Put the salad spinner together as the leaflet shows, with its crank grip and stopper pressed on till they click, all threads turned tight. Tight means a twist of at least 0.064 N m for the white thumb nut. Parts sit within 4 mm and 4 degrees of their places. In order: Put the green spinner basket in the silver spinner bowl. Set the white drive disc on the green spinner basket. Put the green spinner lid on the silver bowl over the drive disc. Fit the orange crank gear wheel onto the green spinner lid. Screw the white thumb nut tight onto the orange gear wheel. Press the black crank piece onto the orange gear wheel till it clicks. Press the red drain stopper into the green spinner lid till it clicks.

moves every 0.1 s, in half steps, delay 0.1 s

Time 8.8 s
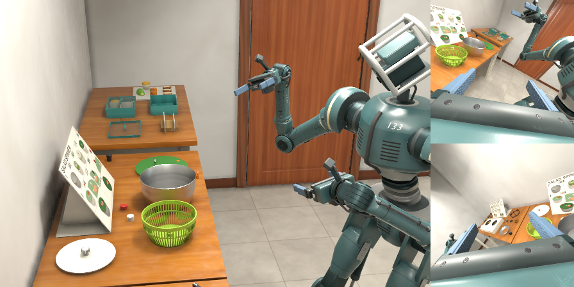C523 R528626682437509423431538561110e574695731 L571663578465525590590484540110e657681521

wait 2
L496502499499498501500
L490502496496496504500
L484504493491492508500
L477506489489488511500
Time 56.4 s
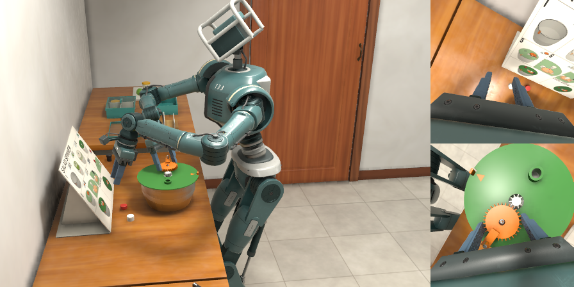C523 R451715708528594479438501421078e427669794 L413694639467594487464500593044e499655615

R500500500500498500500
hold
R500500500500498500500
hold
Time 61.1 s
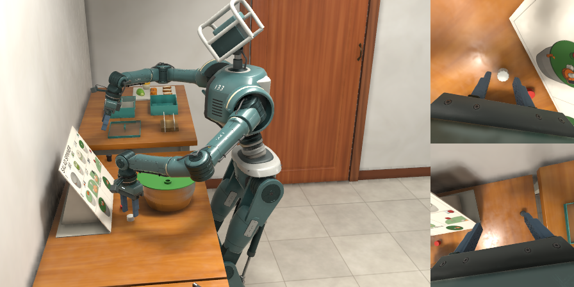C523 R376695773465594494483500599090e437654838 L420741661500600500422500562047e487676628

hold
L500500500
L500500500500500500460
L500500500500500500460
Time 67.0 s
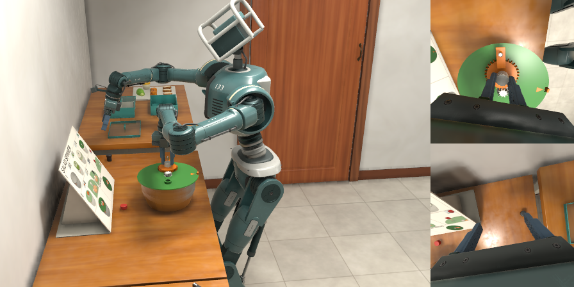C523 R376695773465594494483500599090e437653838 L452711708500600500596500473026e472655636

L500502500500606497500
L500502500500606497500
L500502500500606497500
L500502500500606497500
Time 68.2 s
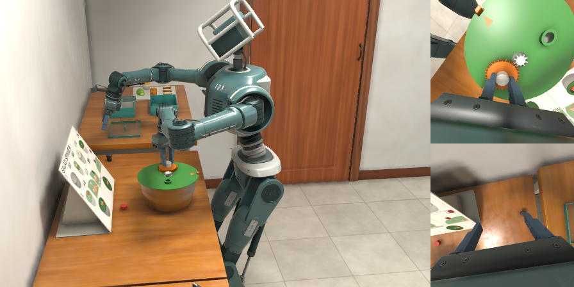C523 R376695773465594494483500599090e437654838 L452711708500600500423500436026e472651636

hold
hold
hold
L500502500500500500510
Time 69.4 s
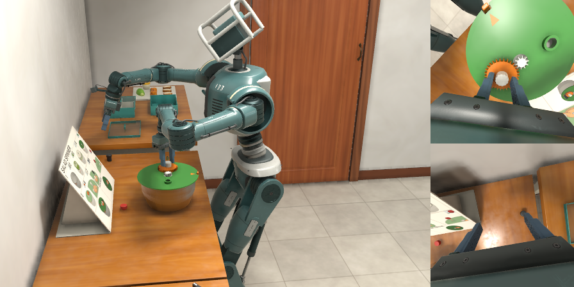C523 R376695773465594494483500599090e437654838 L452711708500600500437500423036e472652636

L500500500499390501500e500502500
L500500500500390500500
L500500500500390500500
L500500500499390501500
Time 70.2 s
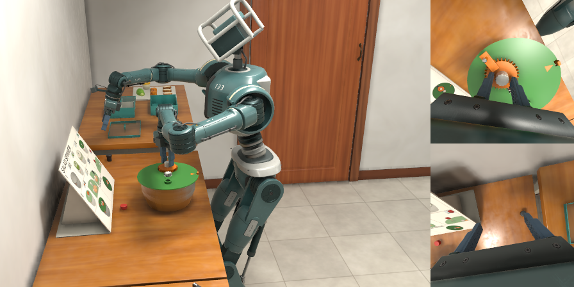C523 R376695773465594494483500599090e437653838 L452711708500600500578500438036e472655636

L500500500499390501500
L500500500500392500500
L500500500500390500500
L500500500499392501500
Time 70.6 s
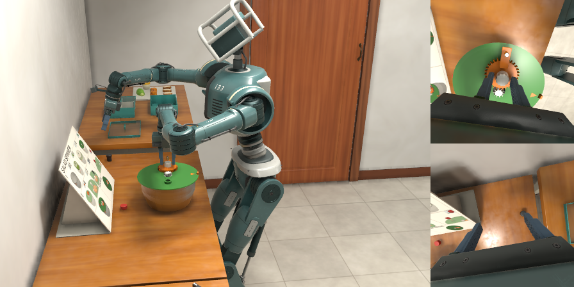C523 R376695773466594494483500599090e437654838 L452711708501600500599499513036e472656636

L500500500499392501500
L501500501499390501500
L500500500500390500500
L500500500500390500500
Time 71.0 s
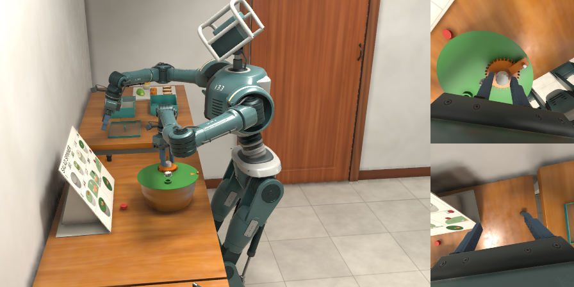C523 R376695773465594494483500599090e437654838 L452711708500600500568500573036e473658636

L500500500499390501500
L500500500499392501500
L500500500500392500500e500504503
L500500500500392500500
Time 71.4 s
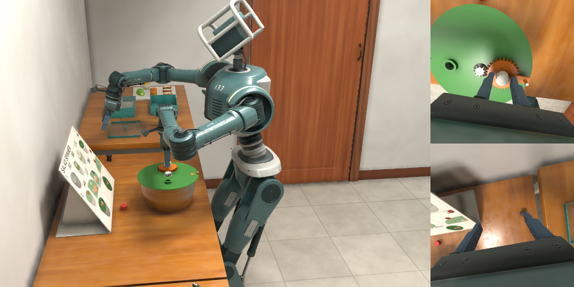C523 R376695773465594494483500599090e437654838 L452711708500600500485500599036e473660636

L500500500499392501500
L501500501497392500500
L501500501500390500500
L500500500500398500500
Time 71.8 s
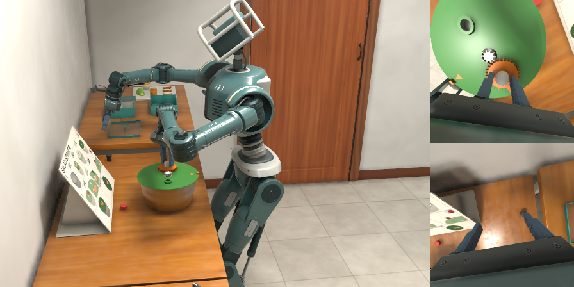C523 R376695773466594494483500599090e437654838 L452711708500600500419500559036e473662636

L499500499500414500500
L499500501500442500500
L500502500500472500500
hold
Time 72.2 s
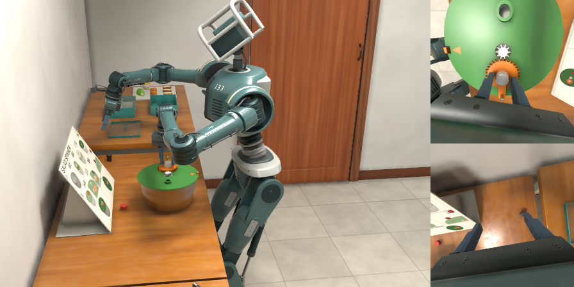C523 R376695773465594494483500599090e437654838 L452711708500600500401500511036e474665637

hold
L500500500500500500488
hold
hold
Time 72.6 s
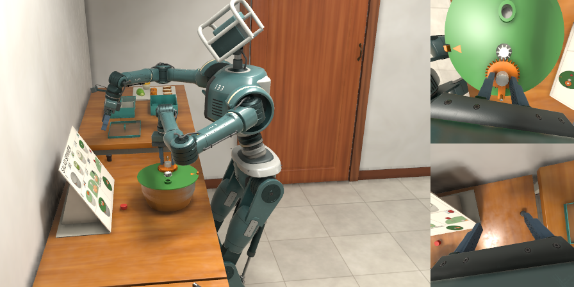C523 R376695773465594494483500599090e437654838 L452711708500600500400500507029e474665637

hold
L500498500500516500500
L500498500500544500500
L500500500500572500500
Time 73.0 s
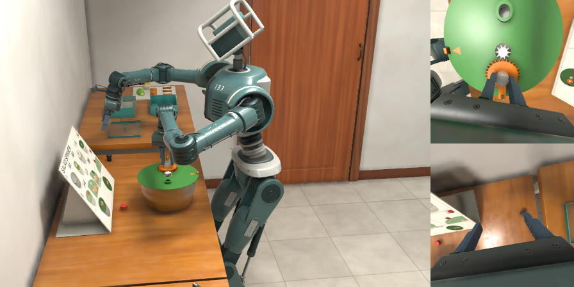C523 R376695773465594494483500599090e437654838 L452711708500600500401500511026e474665637

L500500500500594500500
L500500500500606500500
L500500500501610499500e497484500
L500500500501610499500
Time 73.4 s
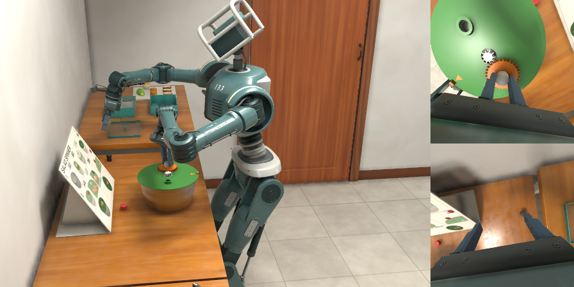C523 R376695773465594494483500599090e437654838 L452711708500600500434500575026e473663636

L500500500500610500500
L500500500500610500500
L500500500501608499500
L500500500501608499500
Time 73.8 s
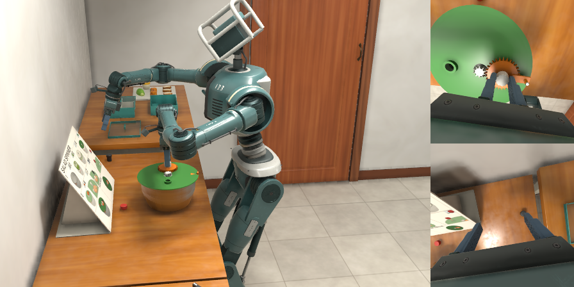C523 R376695773465594494483500599090e437654838 L452711708500600500498500600026e473660636

L500500500501610499500
L500500500501610499500
L500500500501610499500e497482500
L500500500503610500500
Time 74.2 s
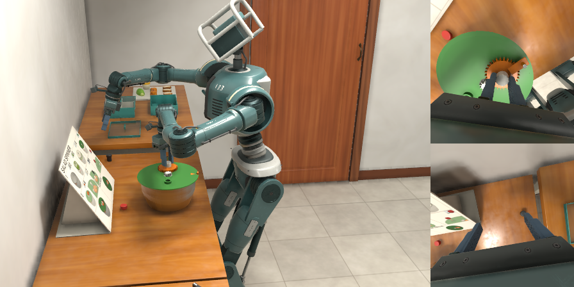C523 R376695773465594494483500599090e437654838 L452711708501600500576500565026e473658636

L500500500501610499500
L500500500501610499500
L500500500501610499500
L500500500501610499500
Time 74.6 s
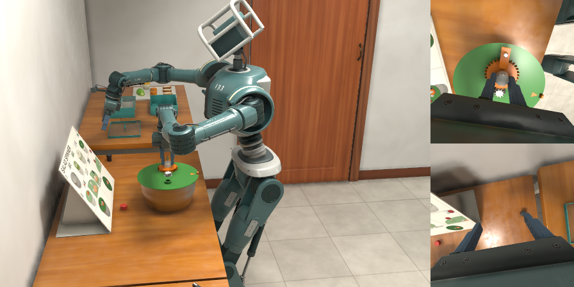C523 R376695773466594494483500599090e437654838 L452711708500600500600500490026e472656636

L500500500501612499500
L500500500501610499500
L500500500501610499500
L500500500500610500500
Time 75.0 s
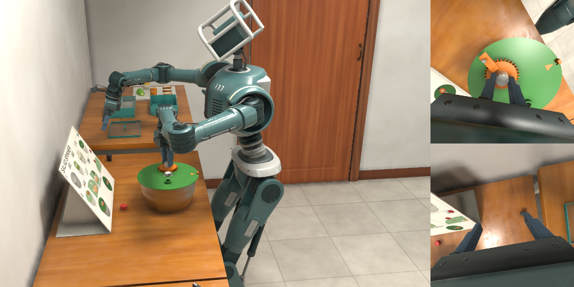C523 R376695773465594494483500599090e437654838 L452711708500600500562500422026e472654636

L500500500500610500500
L500500500501610499500
L500500500501608499500e499488501
L500500500501610499500
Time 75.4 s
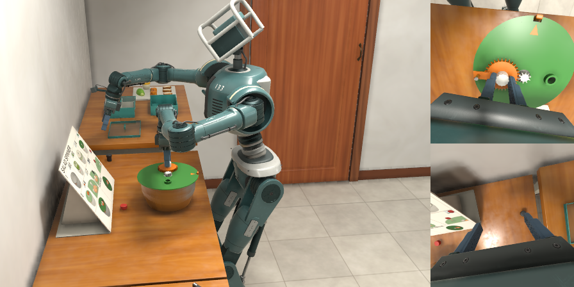C523 R376695773465594494483500599090e437654838 L452711708500600500487500401026e472653636

L500500500500610500500
L500500500501602499500
L500500500501588499500
L500500500500560500500
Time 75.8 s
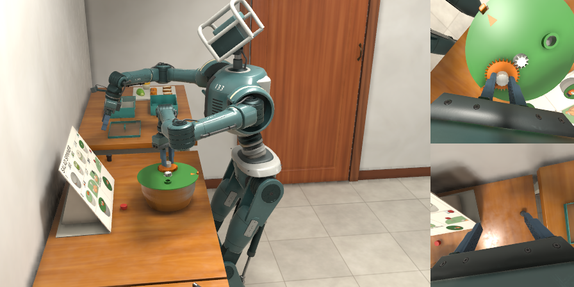C523 R376695773465594494483500599090e437654838 L452711708501600500422500437026e472651636

L500500500500528500500
hold
hold
L500500500500498500509
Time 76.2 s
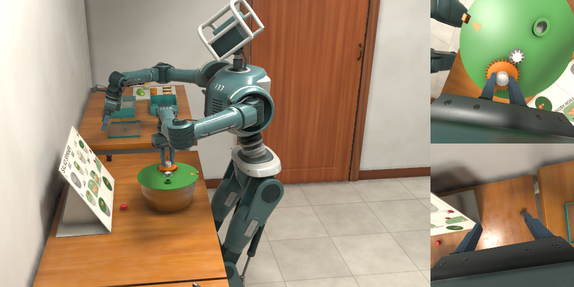C523 R376695773465594494483500599090e437654838 L452711708500600500411500453026e472651636

hold
L500500500500500500500
hold
L500500500500496500500
L500500500500472500500
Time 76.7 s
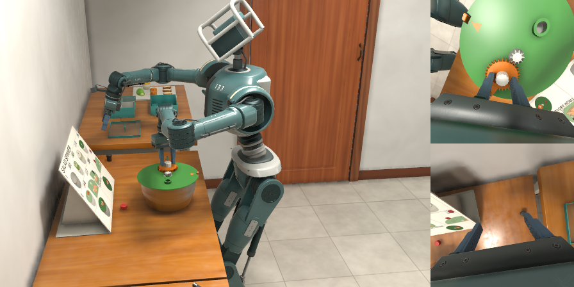C523 R376695773465594494483500599090e437654838 L452711708500600500412500453035e472651636

L500500500500442500500
L499500499499416501500
L500500500499398501500
L500500500500392500500e501502499
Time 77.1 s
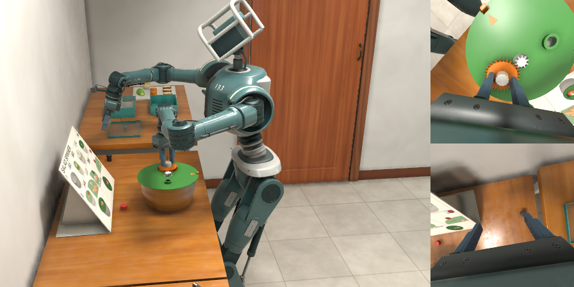C523 R376695773465594494483500599090e437654838 L452711708500600500435500424035e472652636

L501500499500392500500
L501500499499390501500
L501500501499390501500
L499500501499390501500
